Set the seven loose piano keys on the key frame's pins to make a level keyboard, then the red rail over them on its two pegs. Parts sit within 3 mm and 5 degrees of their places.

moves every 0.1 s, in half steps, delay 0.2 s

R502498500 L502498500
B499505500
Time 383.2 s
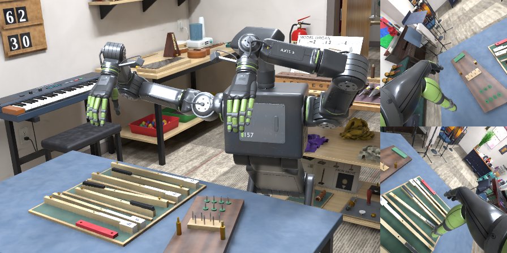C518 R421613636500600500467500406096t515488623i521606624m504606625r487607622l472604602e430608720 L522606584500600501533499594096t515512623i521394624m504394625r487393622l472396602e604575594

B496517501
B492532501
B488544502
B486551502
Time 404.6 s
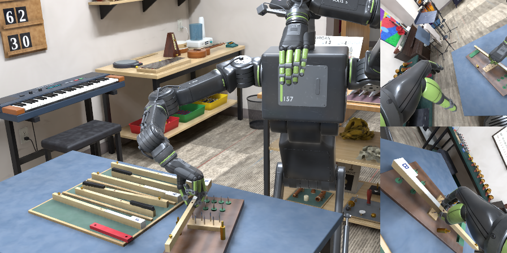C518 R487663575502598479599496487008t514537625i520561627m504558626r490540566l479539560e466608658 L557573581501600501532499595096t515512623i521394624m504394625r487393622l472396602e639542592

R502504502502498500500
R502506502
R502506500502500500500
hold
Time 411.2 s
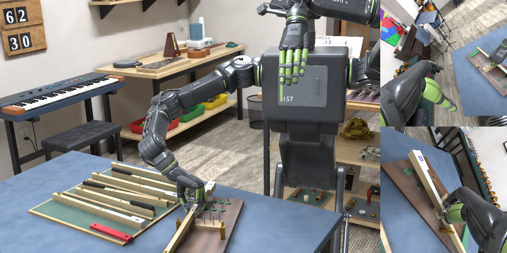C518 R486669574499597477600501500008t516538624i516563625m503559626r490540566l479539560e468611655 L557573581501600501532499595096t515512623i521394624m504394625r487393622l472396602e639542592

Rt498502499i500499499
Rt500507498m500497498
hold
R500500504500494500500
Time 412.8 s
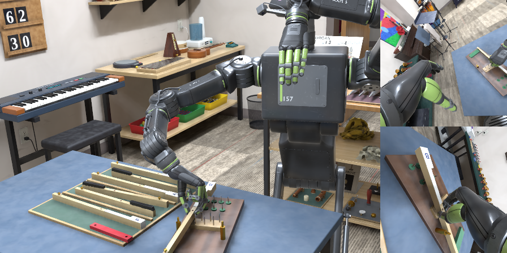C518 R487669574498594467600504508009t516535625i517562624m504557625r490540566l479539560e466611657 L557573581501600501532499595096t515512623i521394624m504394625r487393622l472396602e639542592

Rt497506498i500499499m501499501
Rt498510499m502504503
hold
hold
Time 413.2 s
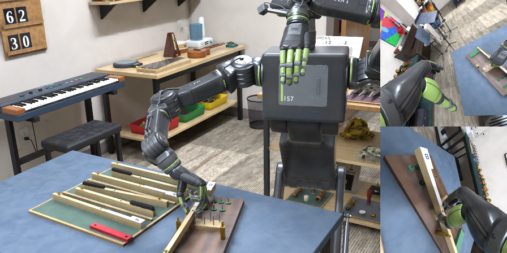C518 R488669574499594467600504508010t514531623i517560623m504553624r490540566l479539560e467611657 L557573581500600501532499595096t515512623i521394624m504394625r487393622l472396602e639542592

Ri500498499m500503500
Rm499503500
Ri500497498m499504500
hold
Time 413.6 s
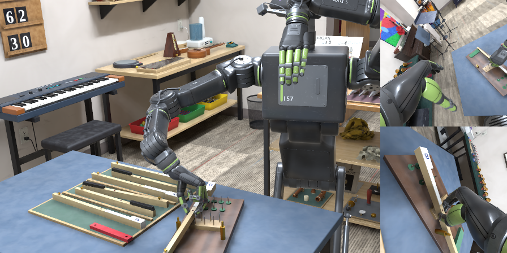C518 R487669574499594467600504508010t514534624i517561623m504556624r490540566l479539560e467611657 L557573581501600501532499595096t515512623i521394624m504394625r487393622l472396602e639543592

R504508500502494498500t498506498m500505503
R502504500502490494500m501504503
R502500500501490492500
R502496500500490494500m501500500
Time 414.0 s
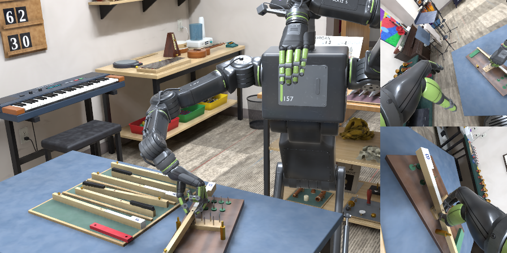C518 R487669574502594467599502510010t514534624i516562622m503557625r490540566l479539560e467611657 L557573581501600501532499595096t515512623i521394624m504394625r487393622l472396602e639543592

Rm501498500
Rm501497499
R506496502500498500500m500498500
Rm500499499
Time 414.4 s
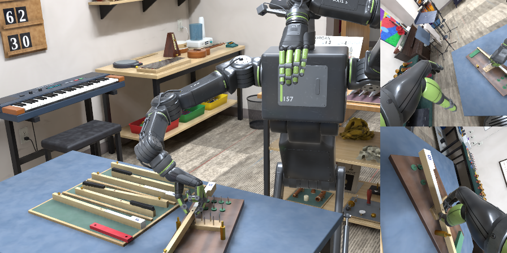C518 R487669574507594468599498515010t514534624i516562622m504557626r490540566l479539560e468612655 L557573581501600501532499595096t515512623i521394624m504394625r487393622l472396602e639542592

R504496500
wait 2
R504496500500496500500
R502496500500490500500
R502496502500488500500
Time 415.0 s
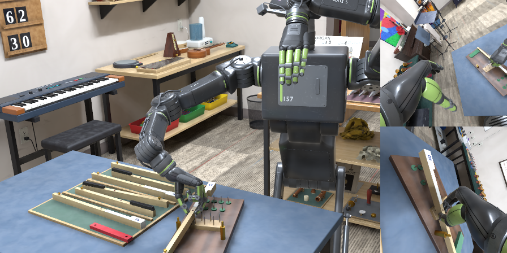C518 R487669574507594468599498516010t514534624i516562622m504557625r490540566l479539560e468612655 L557573581501600501532499595096t515512623i521394624m504394625r487393622l472396602e639542592

R502496502498488500500
R504496502494492502500
R504498504492496501500
R504498504490498503500
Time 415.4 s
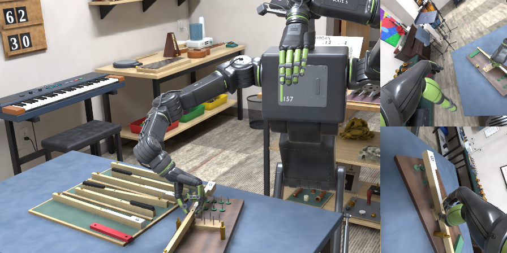C518 R487669574510594468597498523011t515534624i516563622m504557625r490540566l479539560e469612652 L557573581501600501532499595096t515512623i521394624m504394625r487393622l472396602e639542592

R504498504490500503500
R504500502
R504504502
R502508502
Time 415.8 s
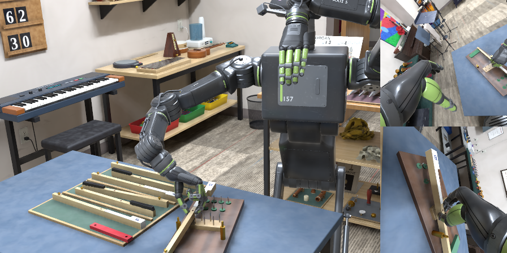C518 R487669574508592461597501524011t515534624i516563622m504557625r490540566l479539560e468612656 L557573581501600501532499595096t515512623i521394624m504394625r487393622l472396602e639542592

R502508502
R504508502500500502500m501500501
Rm501501502
Rm501500502
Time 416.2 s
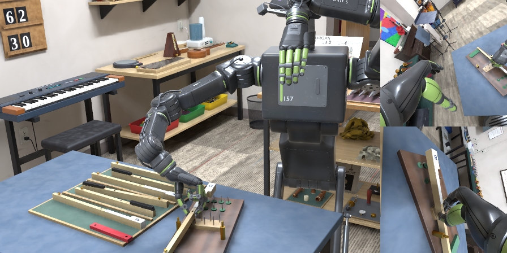C518 R487670574509591460597501524011t515534624i516563622m504557625r490540566l479539560e468613656 L557573581501600501532499595096t515512623i521394624m504394625r487393622l472396602e639542592

Rm501501502
hold
R502508500
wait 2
R502506500502494498500
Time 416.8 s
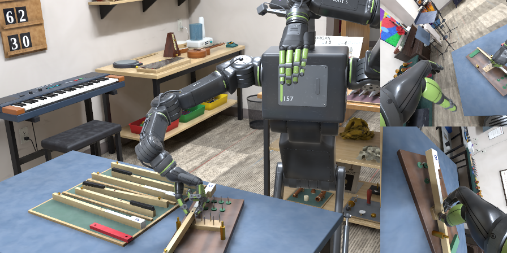C518 R487670574509591460597501524011t515534624i516562622m504557626r490540566l479539560e468613656 L557573581501600501532499595096t515512623i521394624m504394625r487393622l472396602e639542592

R500502500504490494500
R502498498507490492500
R502494498506490494500m500500498
R504494500502492496500
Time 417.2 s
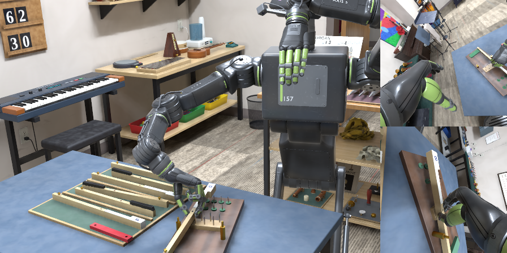C518 R486670574514592462596497528011t515534624i516563623m504557627r490540566l479539560e469613654 L557573581501600501532499595096t515512623i521394624m504394625r487393622l472396602e639543592

Rm500499499
hold
hold
hold
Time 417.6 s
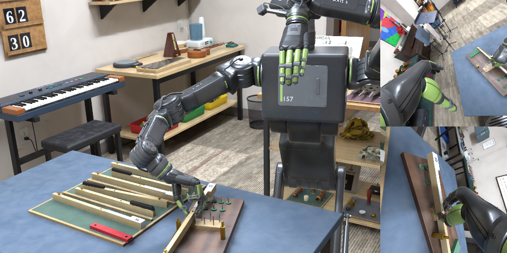C518 R487670574517592464595494531011t516534624i516564623m504557625r490540566l479539560e471614651 L557573581501600501532499595096t515512623i521394624m504394625r487393622l472396602e639542592

R504492502500504500500
R506488502500508500500
R506488504498512502500
R506490504498518504500
R506492504498524504500
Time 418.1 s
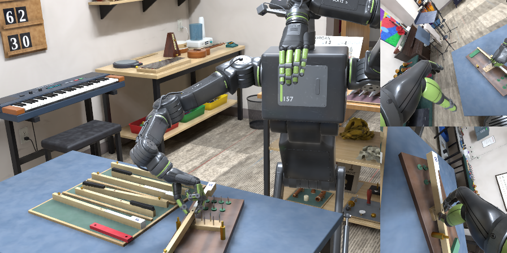C518 R487669574515592464596495527011t516533624i516563622m504557626r490540566l479539560e469613654 L557573581501600501532499595096t515512623i521394624m504394625r487393622l472396602e639542592

R506492504498528502500e483494537
R506492504498530502500e483490535
R506492502498530504500
R506494502498528504500t500507498
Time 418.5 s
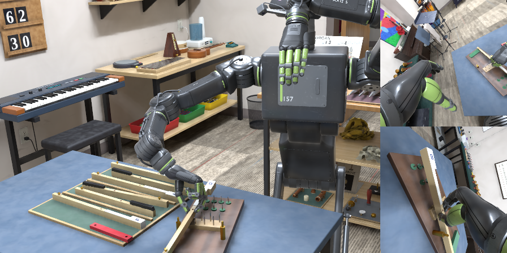C518 R487668574507592461599497511011t514534624i516562622m504557626r490540566l479539560e466613660 L557573581501600501532499595096t515512623i521394624m504394625r487393622l472396602e639542592

R504494502496526504500i500498498m500500499
R504496502498522502500
R504496502498518502500m500499499
R504496502498512502500
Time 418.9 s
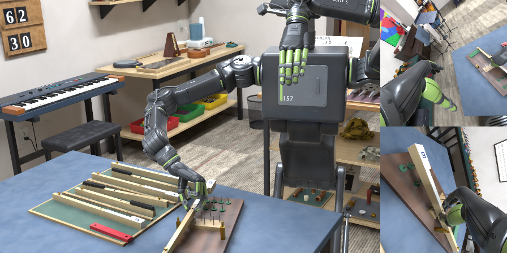C518 R487667574496591459600500490010t512534623i517561621m504558626r490540566l479539560e463611667 L557573581501600501532499595096t515512623i521394624m504394625r487393622l472396602e639542592

hold
hold
hold
hold
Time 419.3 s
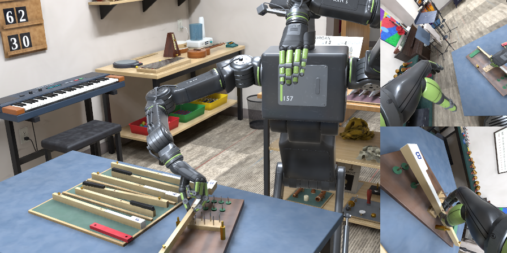C518 R487667575492590458598500481009t512535623i517561621m504558625r490540566l479539560e462610670 L557573581501600501532499595096t515512623i521394624m504394625r487393622l472396602e639542592

R502496502496500500500
R502496504492500497500
R502496504490500497500
R502496504490500497500
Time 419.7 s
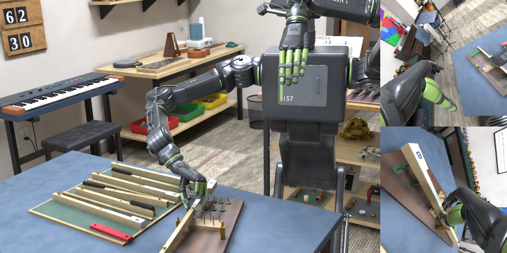C518 R487667575492590457598500481009t512535623i517561621m504558625r490540566l479539560e462610670 L557573581501600501532499595096t515512623i521394624m504394625r487393622l472396602e639542592

R502494504490502497500
R502496504490500499500
R502496502494494500500
R502496502498490498500
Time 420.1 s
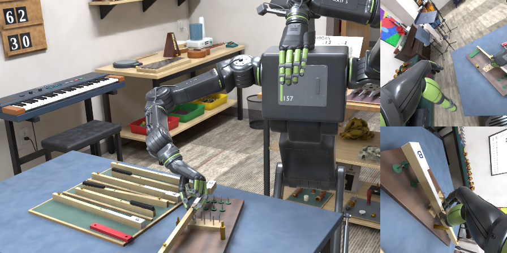C518 R487666575493587451598496480009t512535623i517561621m504559625r490540566l479539560e461611674 L557573581501600501532499595096t515512623i521394624m504394625r487393622l472396602e639542592

R502496500500488498500
R502498500500488500500
hold
R502496502
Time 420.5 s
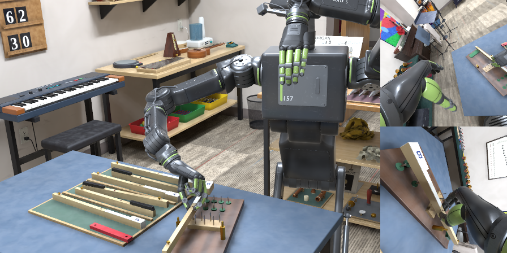C518 R487666575498586448599495487009t512535623i517561621m504559625r490540566l479539560e462612673 L557573581501600501532499595096t515512623i521394624m504394625r487393622l472396602e639542592

R502496502500498500500
hold
hold
hold
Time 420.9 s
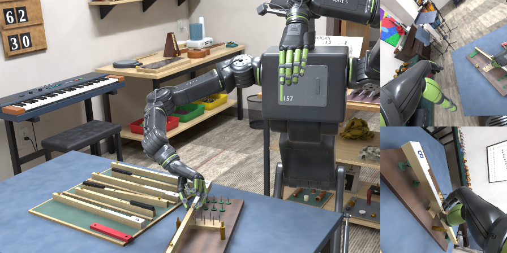C518 R487666575500586448599495490009t512535623i517561620m504559625r490540566l479539560e462613672 L557573581501600501532499595096t515512623i521394624m504394625r487393622l472396602e639542592

hold
hold
R502498502
R500498502
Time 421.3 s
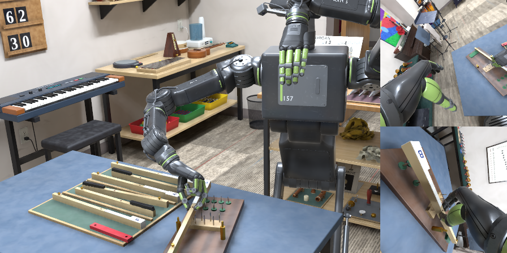C518 R487666575500586448599495490009t512535623i517561620m504559625r490540566l479539560e462613672 L557573581501600501532499595096t515512623i521394624m504394625r487393622l472396602e639542592

hold
hold
hold
R502500502498504498500
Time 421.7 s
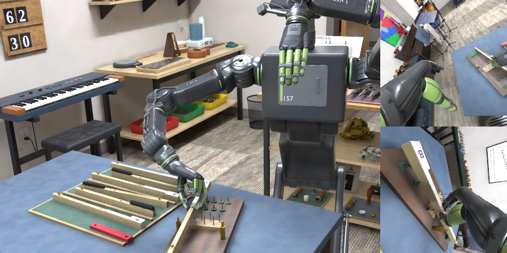C518 R487666575500586448599495490009t512536623i517561620m504559625r490540566l479539560e462613672 L557573581501600501532499595096t515512623i521394624m504394625r487393622l472396602e639542592

R500502502
R500502502496502498500
R502502500
R502504502498500500500
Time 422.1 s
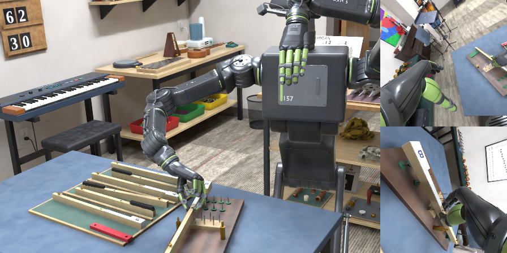C518 R487667575500585448599493489009t513536623i517561621m504559625r490540566l479539560e462613673 L557573581501600501532499595096t515512623i521394624m504394625r487393622l472396602e639542592

R502504502496500502500
R502502502
R502502502498500502500
hold
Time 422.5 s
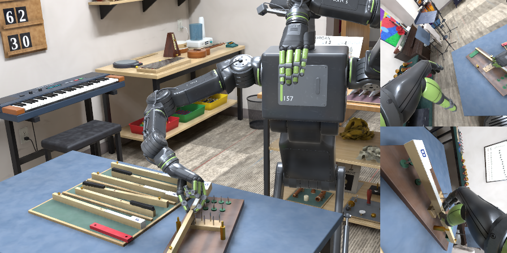C518 R487668575500584445599493489009t513536623i517561621m504559625r490540566l479539560e462614674 L557573581501600501532499595096t515512623i521394624m504394625r487393622l472396602e639542592

hold
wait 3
R502500502498500502500
R502502502498498504500
R502502502
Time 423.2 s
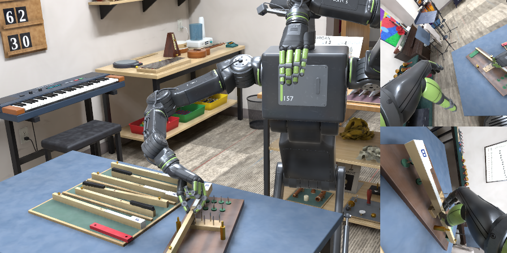C518 R487669575499583445599494489009t513536623i517562621m504559626r490540566l479539560e462614674 L557573581501600501532499595096t515512623i521394624m504394625r487393622l472396602e639542592

R502502502498500504500
R502502502
R502502502498500502500
hold
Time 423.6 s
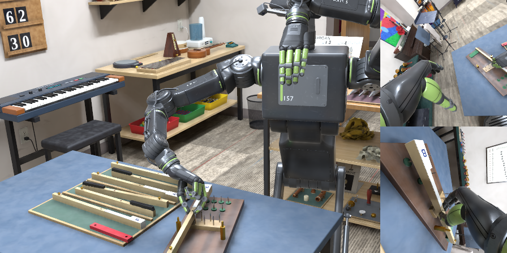C518 R487670575498583444599496490009t513536623i517562621m504559626r490540566l479539560e462615675 L557573581501600501532499595096t515512623i521394624m504394625r487393622l472396602e639542592

R500498502498500500500
Rm501496500
Ri500498499m501494499
Rt500505498m501492498
